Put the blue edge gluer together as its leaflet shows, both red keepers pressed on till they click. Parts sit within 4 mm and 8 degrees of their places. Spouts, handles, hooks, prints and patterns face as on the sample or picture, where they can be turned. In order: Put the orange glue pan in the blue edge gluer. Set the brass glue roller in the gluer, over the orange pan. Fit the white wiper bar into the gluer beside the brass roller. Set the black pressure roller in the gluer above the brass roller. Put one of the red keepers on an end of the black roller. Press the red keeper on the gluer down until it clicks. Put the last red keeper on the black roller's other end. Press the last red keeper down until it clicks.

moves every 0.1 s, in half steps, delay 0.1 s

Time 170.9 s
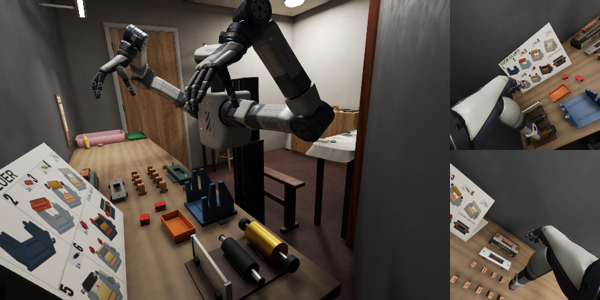C515 R397497457500600500413500451096t515488623i521606624m504606625r487607622l472604602e394478544 L489509380500600500587500549096t515512623i521394624m504394625r487393622l472396602e558525406

hold
B500495500
B500482500
B500466500
B500454500
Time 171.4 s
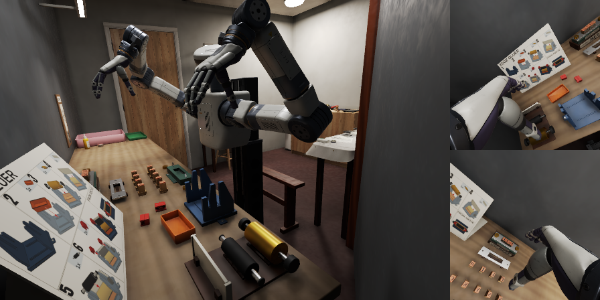C515 R394498461500600501413500451096t515488623i521606624m504606625r487607622l472604602e391478550 L487510385500600501587500549096t515512623i521394624m504394625r487393622l472396602e554525412

B500452500
B500457500
B500472500
hold
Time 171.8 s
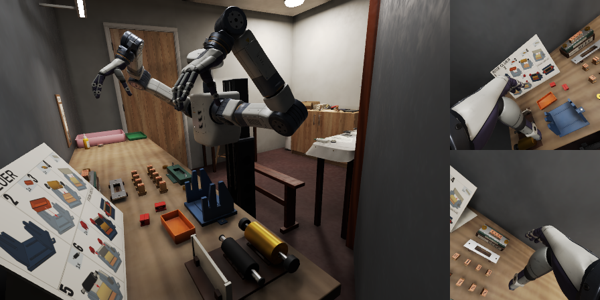C515 R385497479500600499413500451096t515488623i521606624m504606625r487607622l472604602e384478563 L477508402500600500587500549096t515512623i521394624m504394625r487393622l472396602e547525425

hold
hold
hold
hold
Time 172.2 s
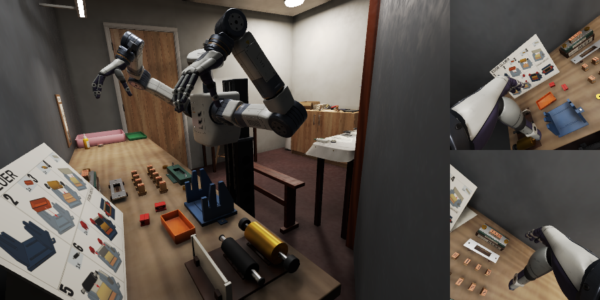C515 R386498477500600500413500451096t515488623i521606624m504606625r487607622l472604602e382478565 L478509400500600500587500549096t515512623i521394624m504394625r487393622l472396602e546525427

hold
hold
hold
hold
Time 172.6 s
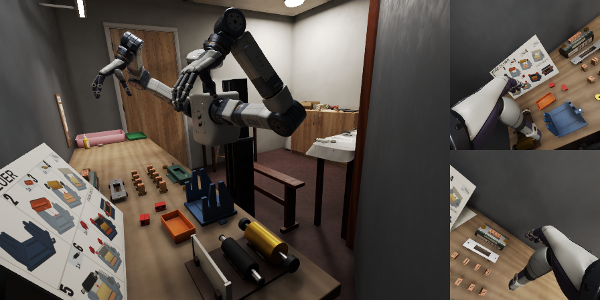C515 R385497478500600500413500451096t515488623i521606624m504606625r487607622l472604602e382478565 L478509401500600500587500549096t515512623i521394624m504394625r487393622l472396602e546525427

hold
hold
hold
Li501500500r500513502l500503502
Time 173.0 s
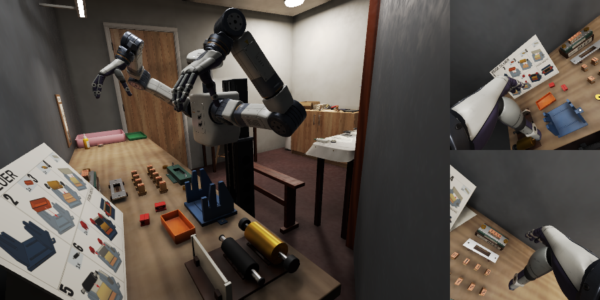C515 R385497478500600500413500451096t515488623i521606624m504606625r487607622l472604602e382478565 L478509401500600500587500549096t515512623i521394624m504394625r487393622l472396602e546525427

Li502500500m501500500r501546492l502524507
Li502500500m502500500r502560468l506556494
Lr502547450l507560465
Lr502519457l504536454
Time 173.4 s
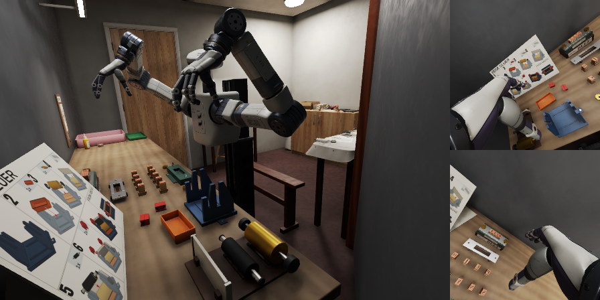C515 R385497478500600500413500451096t515488623i521606624m504606625r487607622l472604602e382478565 L478509401500600500587500549096t515512623i523395624m505394625r488451601l476441604e546525427

Lr501504477l501507468
Ll500499487
Lt500498501i500503501m500502500r500500497l501499495
L497506499t500488501i500508501m500512500
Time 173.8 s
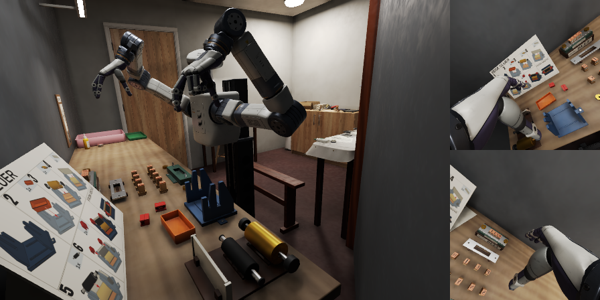C515 R385497478500600500413500451096t515488623i521606624m504606625r487607622l472604602e382478565 L478509401500600500587500549096t515512623i523395625m506394625r490460567l479461561e546525427

L494516496t500489501
L490536491t500494500i501505500m500505500
L483556486500498500500t500499500i501502500m500501500e514526511
L477576482t500489501i500506501m500506500r500500498l500500498e512538512
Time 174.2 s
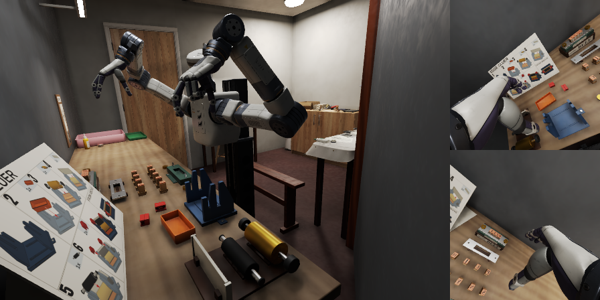C515 R385498478500600500413500451096t515488623i521606624m504606625r487607622l472604602e382478565 L476516400500600500587500549083t515502624i524404625m506404625r490460566l479461560e548528429

L471588478500498500500t500497500i500501500m500501500r500500499l500500499
L468592477500498500500t500501500i500501500m501500500
L469598479500496500500r500500501e515532515
L469596479
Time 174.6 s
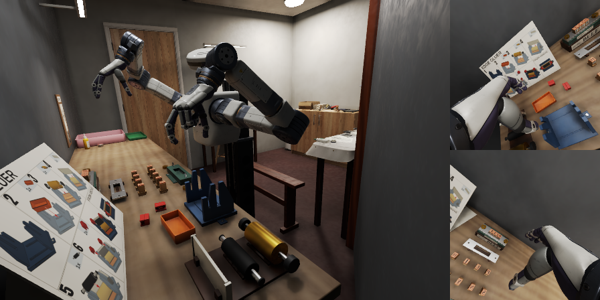C515 R385498478500600500413500451096t515488623i521606624m504606625r487607622l472604602e382478565 L469534395501600500586499551078t515499625i524406626m507406625r490460565l479461559e551535431

L470594476498498501500
L470594476498498501500e503522507
L471596478498496501500e506518508
L469594479
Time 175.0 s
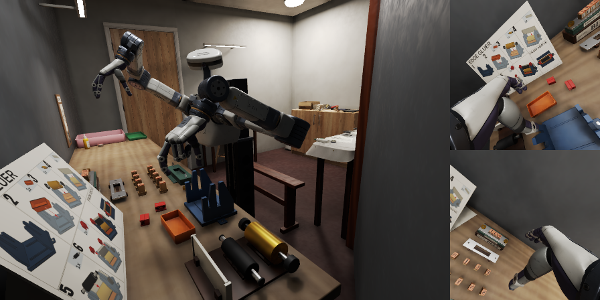C515 R385497478500600500413500451096t515488623i521606624m504606625r487607622l472604602e382478565 L463554391500600500585500552079t515500625i524406626m507406625r490460566l479461559e552539433

L471594478500496500500
L471588478e494508496
L474578481
L480558485
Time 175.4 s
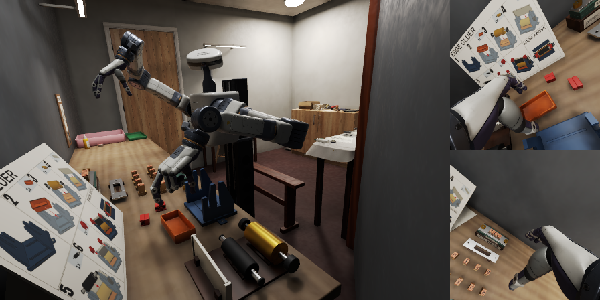C515 R385498478500600500413500451096t515488623i521606624m504606625r487607622l472604602e382478565 L457572386501600500584499554079t515500625i524406626m507406625r490460566l479461559e551540432

L489540490
L494520496
hold
L500500500500498500500
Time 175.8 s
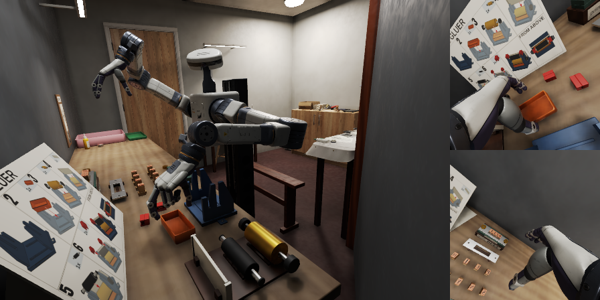C515 R385497478500600500413500451096t515488623i521606624m504606625r487607622l472604602e382478565 L455577385501600500584500554079t515500625i524406626m507406625r490460566l479461559e550539432

hold
L500500500
L500504500t500496500i500504500m500505500
L500518500
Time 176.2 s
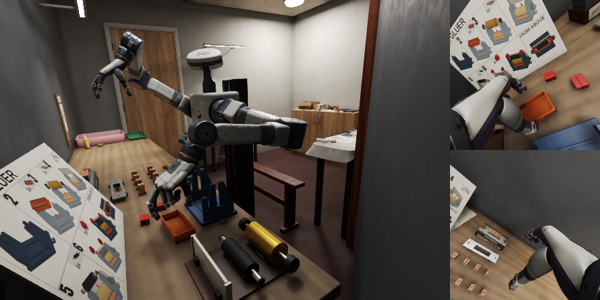C515 R385497478500600500413500451096t515488623i521606624m504606625r487607622l472604602e382478565 L455577385501600500584500555077t515499625i524407626m507407625r490460566l479461559e550539432

L501532502t500496500m500505500
L501542502499500503500t500496500i500504500m500505500
L501542502t500496500m500505500
L500532500t500496500i500504500m500505500
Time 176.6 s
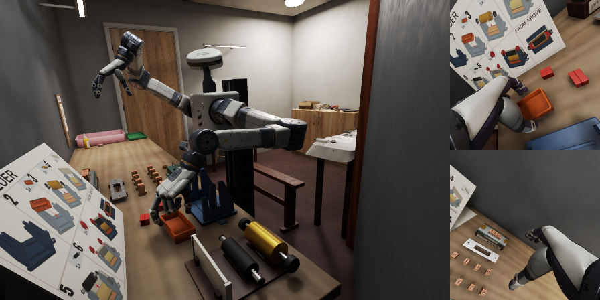C515 R385498478500600500413500451096t515488623i521606624m504606625r487607622l472604602e382478565 L456584385500600500584500555067t515494625i524412626m507413625r490460566l479461559e551540432

L500520500t500496500i500504500m500505500
Lt500496500i500504500m500505500
L500502500t500496500i500504500m500505500
Lt500501500i500504500m500502500
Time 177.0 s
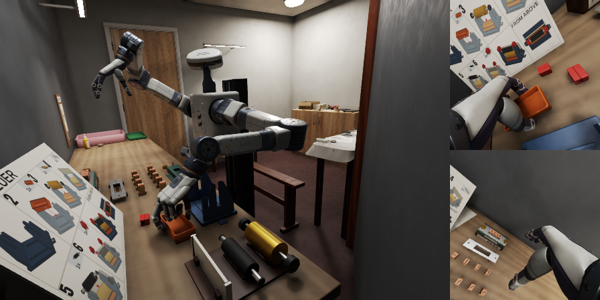C515 R385498478500600500413500451096t515488623i521606624m504606625r487607622l472604602e382478565 L456587385499600499584501554057t515490625i524417626m507419626r490460566l479461559e551540433

Li500505500m499500500
Li500505500
L500500500i500505500
Lt500495500i500502500m500503500
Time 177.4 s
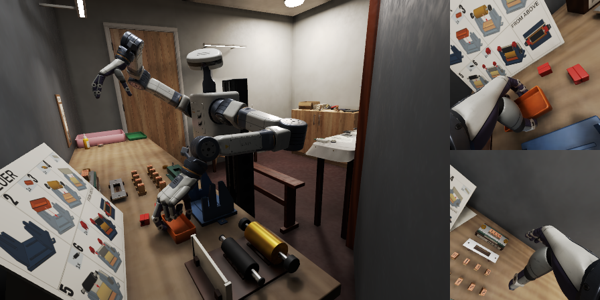C515 R385497478500600500413500451096t515488623i521606624m504606625r487607622l472604602e382478565 L456587385499600499584501555056t515492625i524422626m506420626r490460566l479461559e551540433

Lt500487499i499504499m500506499r500499498l500500498
Lt501481498i499507499m500508498r500500497
Lt501482498i499508499m500508498r500500497l501500497
Lt501481498i499511499m500510498r500500497
L500496500r500500497l501499498
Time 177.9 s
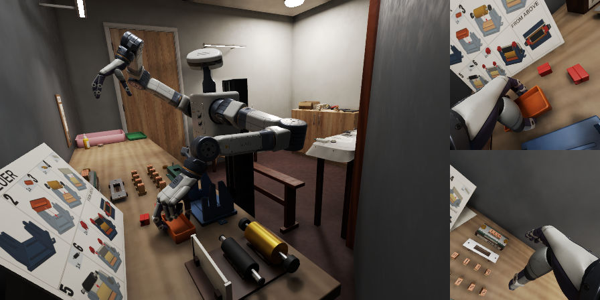C515 R385498478500600500413500451096t515488623i521606624m504606625r487607622l472604602e382478565 L456587385499600499584501555053t515489624i524421626m506421625r490460563l479461557e551540433

L500488500r500500497l501499498
L500474500r500500497l500500498
L501458502l500500498
L505440507r500499497l500500498
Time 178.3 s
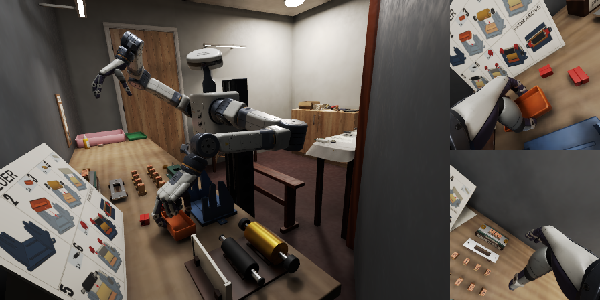C515 R385498478500600500413500451096t515488623i521606624m504606625r487607622l472604602e382478565 L456583385499600500584501555053t515490624i523422626m506422625r490460559l479460553e551541433

L509426511e503496501
L518416521
L524412531502502499500r499499499l500499499
L534416542500504500500
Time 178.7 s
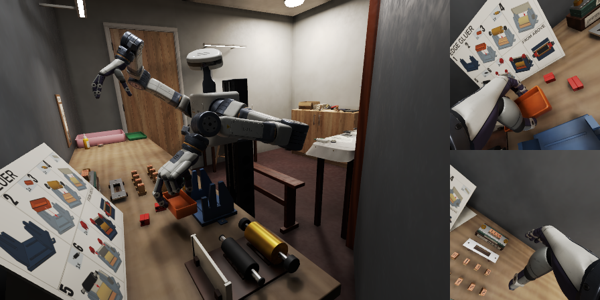C515 R385498478500600500413500451096t515488623i521606624m504606625r487607622l472604602e382478565 L458569388499600499584501555053t515490624i523422626m506422625r490459557l479460552e552541433

L542424551500504500500
L551444561500504500500r500499499l500499499
L558460568500506500500
L555484566e527542541
